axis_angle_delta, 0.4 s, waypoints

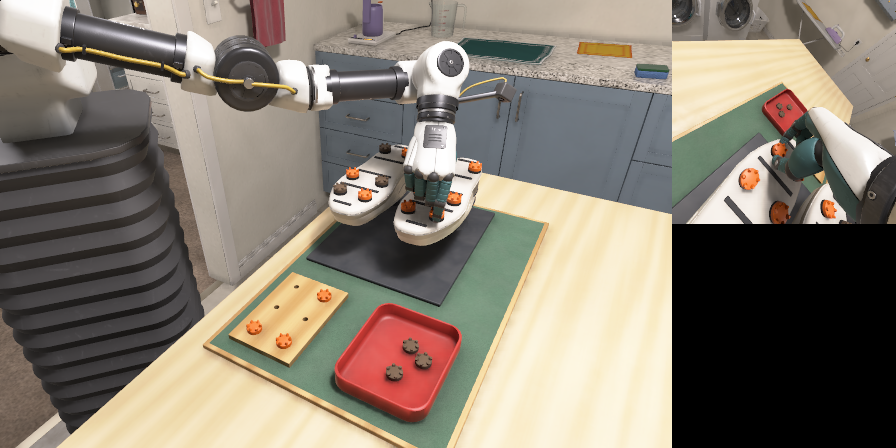R 586 -337 1015, 0 0 -100, -48 -88 0, 9, tips 15 30 124, 15 64 126, 6 45 62, -11 43 56, -22 42 51. Base. Camera 258 -942 1445, 21 80 -56, 96 -27 -4

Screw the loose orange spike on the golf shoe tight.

position: 0.0 0.0 0.0; rotation: 0.02 0.03 1.00 5.6; gripper: 1.0; thumb: 0.0 -0.2 0.0; index: 0.0 0.2 0.0; middle: 0.0 0.0 0.0; ring: 0.0 0.0 0.0; little: 0.1 -0.1 0.1
base: 0.0 0.0 0.0
